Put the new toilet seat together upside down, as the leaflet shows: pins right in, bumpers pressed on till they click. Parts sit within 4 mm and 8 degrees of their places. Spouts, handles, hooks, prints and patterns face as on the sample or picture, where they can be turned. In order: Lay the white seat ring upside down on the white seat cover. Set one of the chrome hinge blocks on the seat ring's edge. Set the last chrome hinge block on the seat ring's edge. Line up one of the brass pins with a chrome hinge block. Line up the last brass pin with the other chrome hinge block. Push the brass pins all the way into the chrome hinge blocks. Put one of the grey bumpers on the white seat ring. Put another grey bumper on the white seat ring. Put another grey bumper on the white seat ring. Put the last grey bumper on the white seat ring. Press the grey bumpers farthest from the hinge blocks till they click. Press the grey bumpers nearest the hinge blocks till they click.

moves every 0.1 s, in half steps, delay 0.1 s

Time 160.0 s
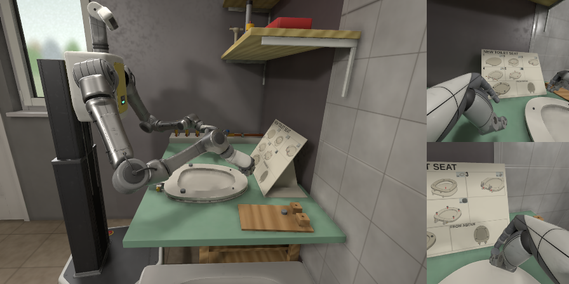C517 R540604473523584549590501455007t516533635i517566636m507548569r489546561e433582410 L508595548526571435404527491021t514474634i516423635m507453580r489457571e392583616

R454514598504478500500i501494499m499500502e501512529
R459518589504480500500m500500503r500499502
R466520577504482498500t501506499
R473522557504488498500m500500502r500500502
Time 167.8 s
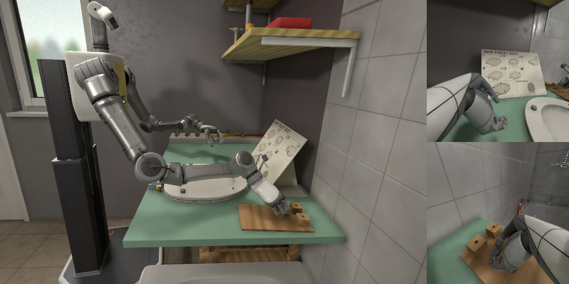C517 R569619421554582517531500405011t515531635i516570636m507547580r489543572e446579422 L508595548526571435404527491021t514474634i516423635m507453580r489457571e392583616

Rt501505500i501494500
Rt501504499i501496499r500500499
Rt501508497i502491497m500500497r500500497
R497500499t501508497i501492497
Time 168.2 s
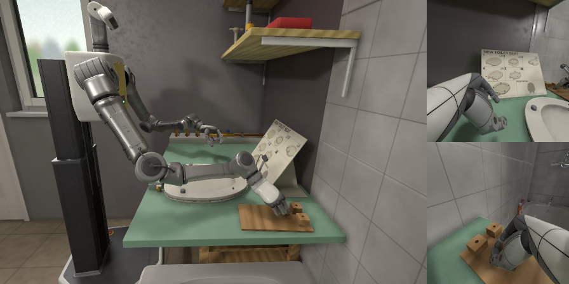C517 R569619421555582517531500405008t516533635i517567636m507547580r489543571e446579422 L508595548526571435404527491021t514474634i516423635m507453580r489457571e392583616

Rt501510497i501490497m500500496r500500497
Rt501510498m500500497r500500497
Rt501510498m500500497r500500497
R498500501t501510498m500500497r500501497
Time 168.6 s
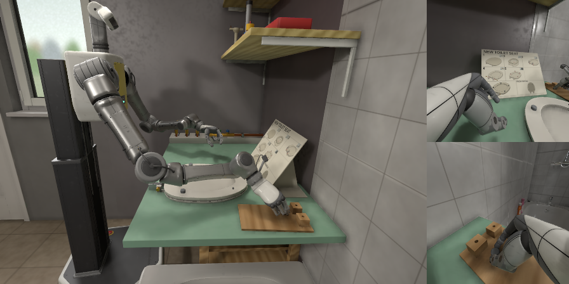C517 R569619421555582517531500405007t516534634i517566636m507547575r489543567e446579422 L508595548526571435404527491021t514474634i516423635m507453580r489457571e392583616

hold
Rt501510498m500500497r500501497
hold
R498498501t501509498m500500497r500501497
R498496501
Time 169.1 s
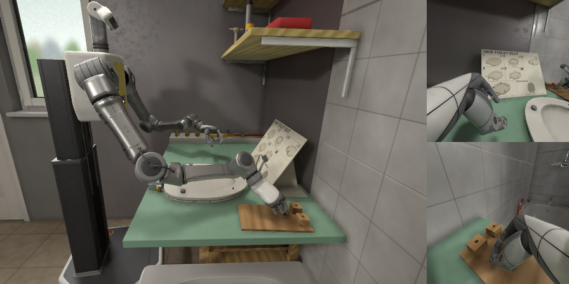C517 R569619421555582517531500405007t516534635i517566636m507548571r489545563e446579422 L508595548526571435404527491021t514474634i516423635m507453580r489457571e392583616

R496490502m500501498r500501499
R491476505500496500500
R483460511500492500500
R467452524499484503500e479502468
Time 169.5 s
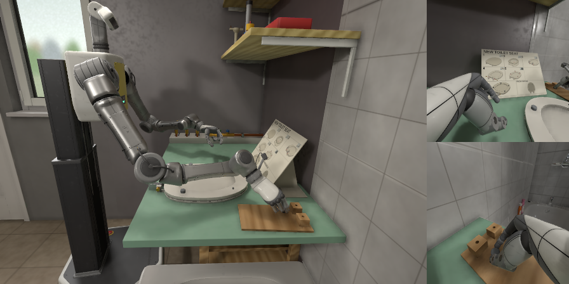C517 R568616422554582518532500405007t516534635i517566636m507549569r489546561e445579421 L508595548526571435404527491021t514474634i516423635m507453580r489457571e392583616

R450450538497474504500
R435458548497466504500
R425466555499462503500
R421476560499460503500
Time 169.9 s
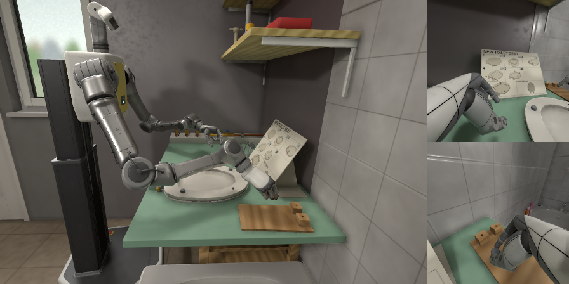C517 R557607431548584527550499413007t516534635i517566636m507549569r489546561e438581414 L508595548526571435404527491021t514474634i516423635m507453580r489457571e392583616

R420486562501460502500e446502454
R418494563503458501500
R419500560503458501500
R422510559504460500500
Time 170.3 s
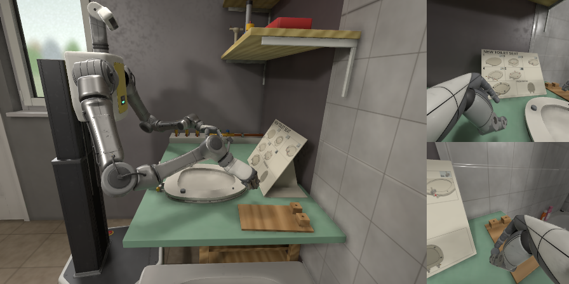C517 R540605444538584539572500431007t516534635i517566636m507549569r489546561e425582405 L508595548526571435404527491021t514474634i516423635m507453580r489457571e392583616

R429518555505464497500
R445524542505472497500
R461524529504480498500
R477520517
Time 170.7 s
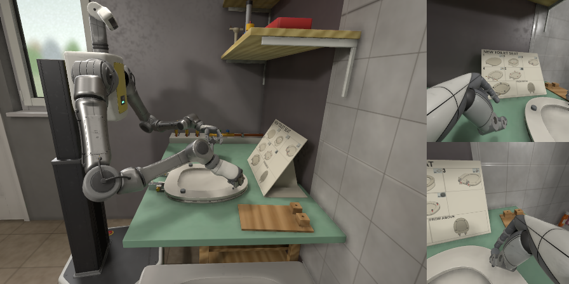C517 R527609454529582549586500449007t516534635i517566636m507549569r489546561e414583399 L508595548526571435404527491021t514474634i516423635m507453580r489457571e392583616

R487514509502496499500
R495506503502498499500
hold
hold
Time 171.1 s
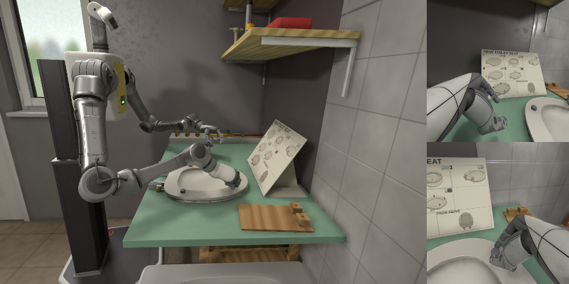C517 R524612456528582550588500452007t516534635i517566636m507549569r489546561e411583399 L508595548526571435404527491021t514474634i516423635m507453580r489457571e392583616

R498496501
hold
R498498501
R497500499
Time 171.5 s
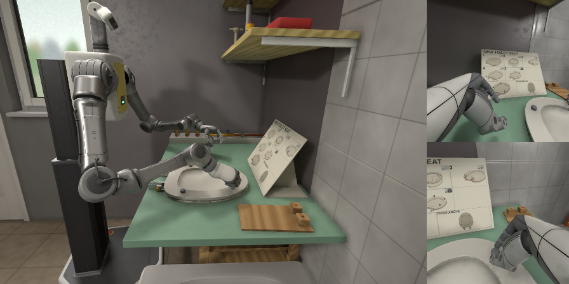C517 R524611456528582550588500452007t516534635i517566636m507549569r489546561e411583399 L508595548526571435404527491021t514474634i516423635m507453580r489457571e392583616

R499502498e506494495
R499502498e506494495
R499504498e504498500
R498506501e502502504
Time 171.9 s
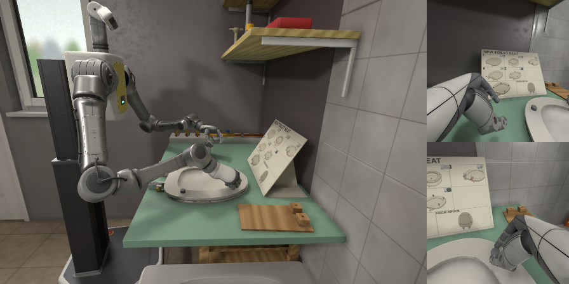C517 R525612456528582550588500452007t516534635i517566636m507549569r489546561e412582398 L508595548526571435404527491021t514474634i516423635m507453580r489457571e392583616

R496504502e502502504
R498504501t501507498i501493498e502502504
R497504499t500502499i500498499e502502504
R497502499t500499500i500501500e504502503
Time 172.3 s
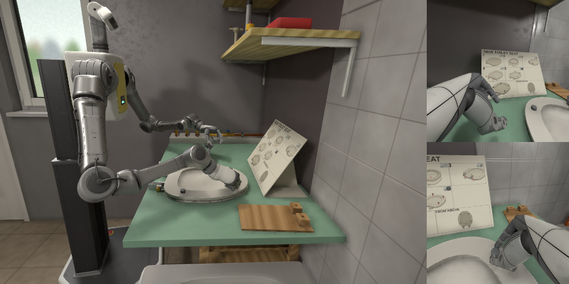C517 R525614456528582550588500452008t516533635i517566636m507549569r489546561e411583399 L508595548526571435404527491021t514474634i516423635m507453580r489457571e392583616

Re504500503
Rt500499500i500501500
Rt500499500i500501500
Rt500497500i500503500
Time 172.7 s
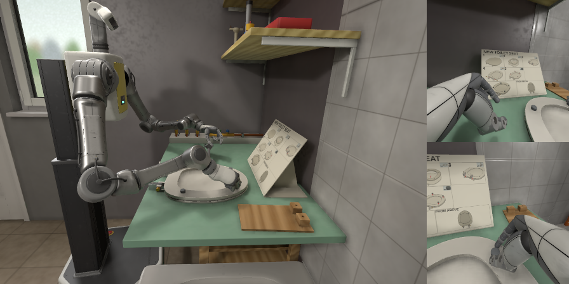C517 R524614456528582550588500452010t515532635i517568636m507549569r489546561e411583399 L508595548526571435404527491021t514474634i516423635m507453580r489457571e392583616

Rt499495500i499506500m500500502r500499503
R498498501t499495500i499507500m500501504r500499506
Rm500499507r500499506
Rt499497500i500502500m499500505r500499506
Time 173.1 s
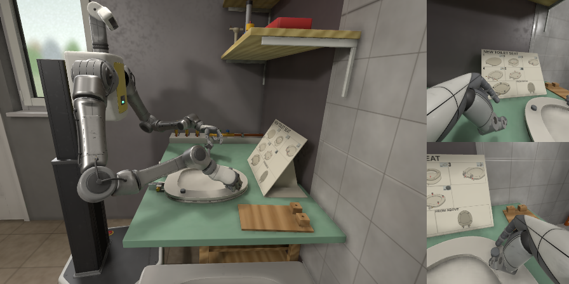C517 R524614456528582550588500452018t515527635i516574636m507549572r489545566e411583399 L508595548526571435404527491021t514474634i516423635m507453580r489457571e392583616

L499498498
R496494497t500498499m500500502r500499503 L503500489
R495488496498500501500m500500502 L509500477501498502500
R495480494495498498500t500500499m500500502 L515496456506494503500
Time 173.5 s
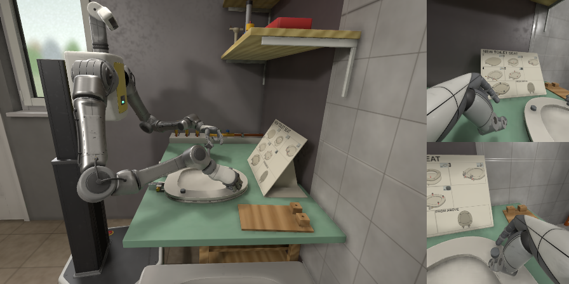C517 R524613455528582550588500452020t514525634i516576636m507548576r489543571e411583398 L509596546526571435404526491021t514474634i516423635m507453580r489457571e392583615

R495472494488496495500t500501500m500500502 L525494435512490505500
R494468497481494490500 L533494413516484505500
R496468502475492486500m500500502 L539498398519480506500e562524377
R498476510475492486500m500499502 L541504393520478508500e575502398
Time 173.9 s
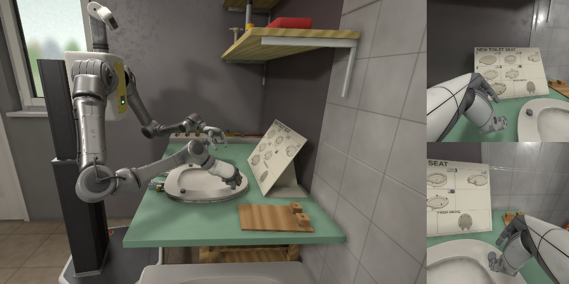C517 R523608454530585542589491455020t515526634i516576636m507548579r489543571e411581396 L515596532528578444404524485021t514474634i516423635m507453580r489457571e400589599

R502486512477492487500 L538512396520476508500e585482424
R502494512484494490500 L535522407518478504500e579474440
R499500507491496496500 L528530424517480502500e569474450
R497500504495498498500 L519532445513486502500e551478464
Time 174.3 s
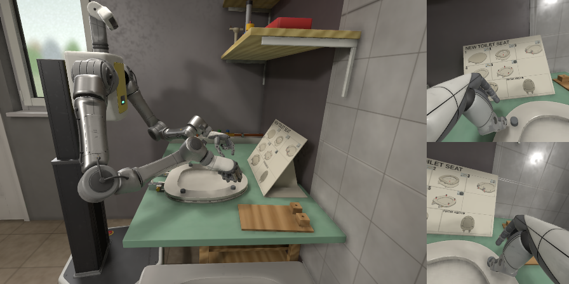C517 R524606456535588531590478462019t515526634i516576636m507547580r489543571e413581397 L523600512532586460406522473021t515474634i516423635m507453580r489457571e416587581

R496498502 L511530465509490500500e530486471
L503522485
L500514496502498499500
hold
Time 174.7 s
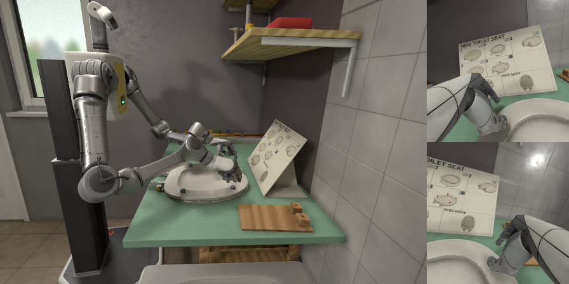C517 R524606456536589530590477463019t515526634i516576636m507547580r489543571e413581397 L526606505534588467408524468021t515474634i516423635m507453580r489457571e423584575

L498500501
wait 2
Lt500497501i500496501m500500501
Lt503482500i500480501m499498519r500501507
Lt508454491i501450491m497471548r499491536
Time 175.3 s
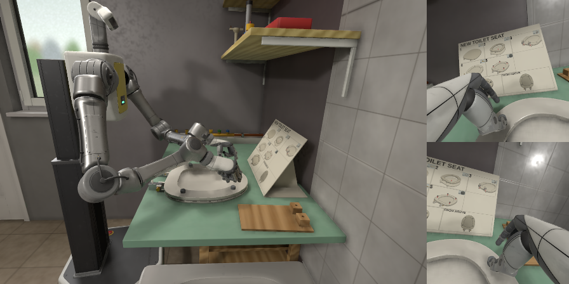C517 R524606456536589530590477462019t515526634i516576636m507547580r489543571e413581397 L526606505534588467408524468020t515474634i516422636m507453580r489457571e422584574

Lt513434475i507435474m495415547r495447557
Lt513440468i512448471m499387508r493399534
Lt508466477i510472479r494402499
Lt503489491i506491491
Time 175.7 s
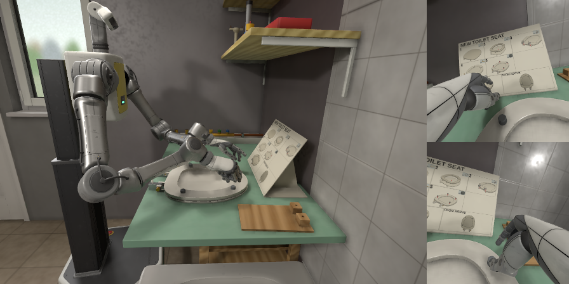C517 R524606456536589530590477462019t515526634i516576636m507547580r489543571e413581397 L526606505534588467408524468031t527411616i522356615m502373634r485405631e422584574

Li501502502m501493494
Lt499506502i494525521m499521515r500506505
Lt497520498i490559531m499574521r502550520
Lt495539488i492586523m501607487r506595498
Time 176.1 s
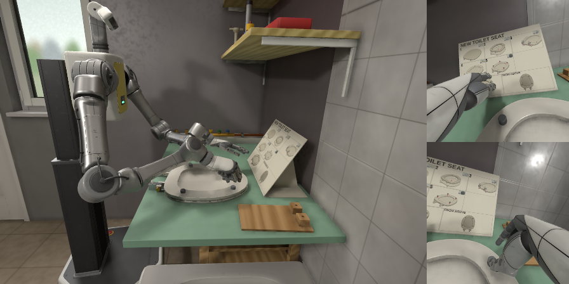C517 R524606456536589530590477462019t515526634i516576636m507547580r489543571e413581397 L526606505534588467408524468037t529400606i526353614m504341617r482350612e422584574

Lt494544483i498574507m503587455r507592457
Lt497529481i501539498m502540453r504553442
Li501515497r502513462
Lt500504494i500505499m501502492
